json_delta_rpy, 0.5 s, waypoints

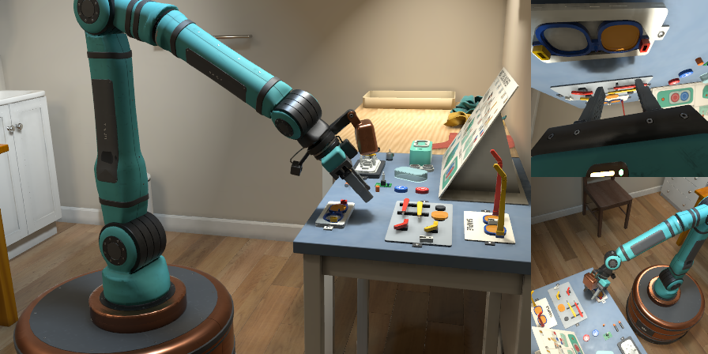R 648 204 53, 51 40 -76, -61 79 0, 54. Camera 1307 -836 432, -65 71 -27, 74 67 -3

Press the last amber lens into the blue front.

{"arm": {"position": {"x": 127.9, "y": 50.1, "z": 5.8}, "rotation": {"roll": 0.4, "pitch": -0.7, "yaw": -37.9}}}
